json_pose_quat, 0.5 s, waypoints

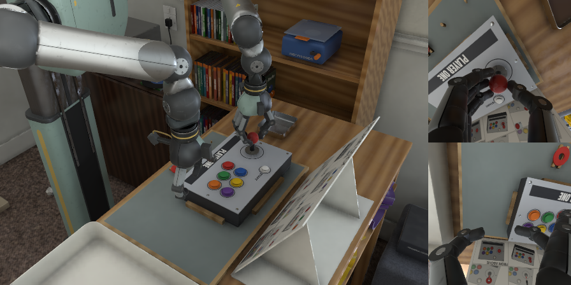R 543 -267 152, 0 3 -100, -7 100 3, 48, tips 0 -34 130, 23 101 130, 0 32 131, -23 97 134. L 600 11 127, 1 0 -100, 77 63 1, 30, tips 0 22 145, 23 -18 146, 0 -26 147, -23 -17 146. Base. Camera 911 -903 819, -34 72 -60, 91 41 -2
{"right": {"position": [0.543, -0.267, 0.152], "rotation": [0.003, -0.036, 0.999, 0.017], "gripper": 0.048, "thumb": [0.000, -0.034, 0.130], "index": [0.023, 0.101, 0.130], "middle": [0.000, 0.032, 0.131], "ring": [-0.023, 0.097, 0.134]}, "left": {"position": [0.600, 0.011, 0.127], "rotation": [0.002, 0.429, 0.903, 0.003], "gripper": 0.030, "thumb": [0.000, 0.022, 0.145], "index": [0.023, -0.018, 0.146], "middle": [0.000, -0.026, 0.147], "ring": [-0.023, -0.017, 0.146]}, "base": [0.000, 0.000, 0.000]}

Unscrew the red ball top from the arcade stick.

{"right": {"index": [0.023, 0.103, 0.129], "middle": [0.000, 0.033, 0.131], "ring": [-0.023, 0.103, 0.129]}, "left": {"position": [0.597, 0.012, 0.124], "rotation": [0.001, -0.092, 0.996, 0.000], "gripper": 0.015, "thumb": [0.000, 0.018, 0.144], "index": [0.023, -0.019, 0.146], "middle": [0.000, -0.016, 0.145], "ring": [-0.023, -0.018, 0.146]}}
